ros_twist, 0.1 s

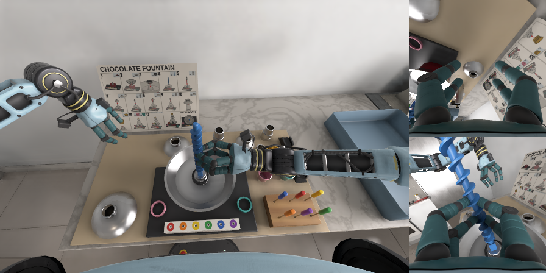R 353 -3 242, 15 99 -2, 93 -15 -33, 10, tips 19 -20 130, 19 6 130, -19 19 130, -19 -7 130. L 484 278 208, 11 -23 -97, 91 42 0, 58, tips 19 38 131, 19 -37 131, -19 -37 131, -19 37 131. Base. Head -3 54. Camera 126 -3 645, 59 -3 -81, -5 -100 0

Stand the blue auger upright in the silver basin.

right_twist: {linear: {x: -0.002, y: -0.007, z: -0.003}, angular: {x: 0.00, y: 0.00, z: 0.00}}
right_gripper: {position: 0.000}
right_thumb: {thumb_x: 0.001, thumb_y: -0.026, thumb_z: 0.007}
right_index: {index_x: 0.000, index_y: 0.011, index_z: 0.009}
right_middle: {middle_x: 0.000, middle_y: 0.050, middle_z: 0.017}
right_ring: {ring_x: 0.000, ring_y: -0.037, ring_z: 0.016}
left_twist: {linear: {x: 0.006, y: -0.109, z: -0.007}, angular: {x: -0.18, y: -0.07, z: -0.09}}
left_gripper: {position: 0.055}
left_thumb: {thumb_x: 0.005, thumb_y: -0.027, thumb_z: 0.003}
left_index: {index_x: 0.000, index_y: 0.036, index_z: -0.003}
left_middle: {middle_x: 0.000, middle_y: 0.037, middle_z: -0.001}
left_ring: {ring_x: 0.000, ring_y: -0.041, ring_z: 0.001}
cmd_vel: {linear: {x: 0.000, y: 0.000}, angular: {z: 0.00}}
head: {pan: 0.00, tilt: 0.00}
